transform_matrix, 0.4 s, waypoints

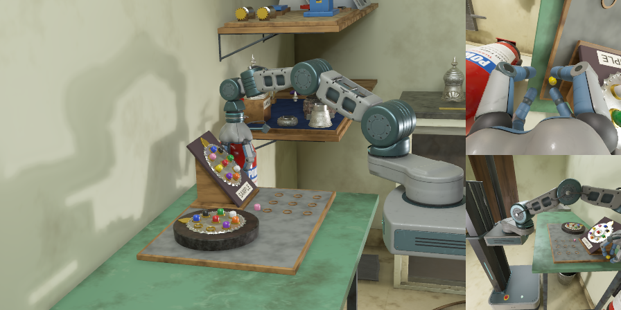R 671 -265 59, -2 9 -100, 53 85 6, 45, tips 0 -32 157, 32 0 157, 0 32 157, -32 0 157. Base. Camera 13 1668 688, 32 -91 -27, -95 -31 -5
matrix: -0.848 0.529 -0.024 0.671 0.525 0.847 0.087 -0.265 0.067 0.061 -0.996 0.059; gripper: 0.045; thumb: 0.000 -0.032 0.157; index: 0.032 0.000 0.157; middle: 0.000 0.032 0.157; ring: -0.032 0.000 0.157
base: 0.000 0.000 0.000

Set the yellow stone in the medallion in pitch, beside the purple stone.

matrix: -0.849 0.528 -0.018 0.679 0.525 0.847 0.088 -0.264 0.062 0.065 -0.996 0.058
